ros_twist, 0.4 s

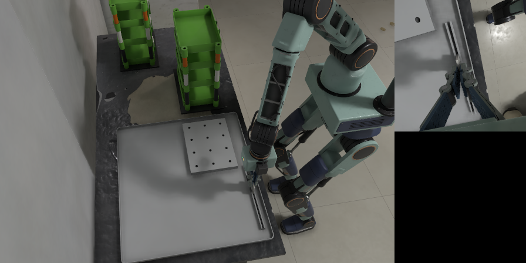R 380 236 55, 0 -1 -100, -100 -1 0, 3. Base. Camera 653 800 1128, -9 -60 -80, -99 16 -1

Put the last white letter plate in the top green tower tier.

twist: {linear: {x: 0.000, y: -0.002, z: 0.055}, angular: {x: 0.00, y: 0.00, z: 0.00}}
gripper: {position: 0.000}
cmd_vel: {linear: {x: 0.000, y: 0.000}, angular: {z: 0.000}}
